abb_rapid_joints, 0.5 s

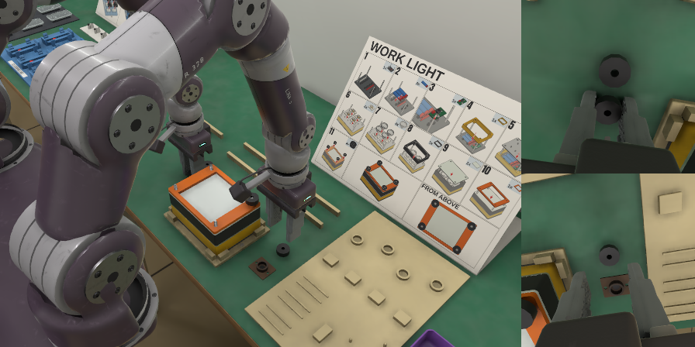R joints -9 24 36 98 2 21 6, 411 -133 878, 0 1 -100, 2 -100 -1, 38. L joints -6 33 40 94 0 13 7, 406 153 815, 0 0 -100, 1 -100 0, 25. Torso joints 723. Base. Camera -6 -555 1543, 48 56 -67, 76 -65 0
T_ROB_R: MoveAbsJ [-8.8,23.9,36.1,98.4,1.5,21.1,6.2], vmax, fine, tool0;
T_ROB_R: g_MoveTo 38.1;
T_ROB_L: MoveAbsJ [-5.9,32.8,39.8,93.9,0.1,13.1,6.6], vmax, fine, tool0;
T_ROB_L: g_MoveTo 24.8;
Set_torso [723.2];
Set_base [0.0,0.0,0.0];

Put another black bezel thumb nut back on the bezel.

T_ROB_R: MoveAbsJ [-8.9,26.5,37.4,97.0,1.2,18.5,6.4], vmax, fine, tool0;
T_ROB_L: MoveAbsJ [-5.8,28.6,38.6,96.5,0.1,15.9,6.5], vmax, fine, tool0;
T_ROB_L: g_MoveTo 15.7;
Set_base [0.2,0.0,0.0];
